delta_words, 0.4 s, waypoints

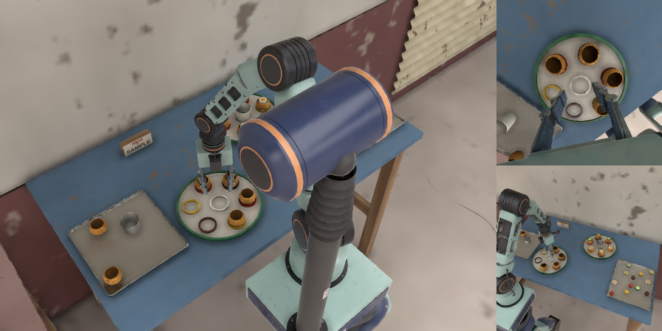R -107 1129 924, -1 100 1, 99 0 12, 62. Base. Camera 1217, -1 75 67, 100 1 0

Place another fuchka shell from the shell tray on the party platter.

R right 60 down 10 near 72 tipnear 1 cw 8 B500500500
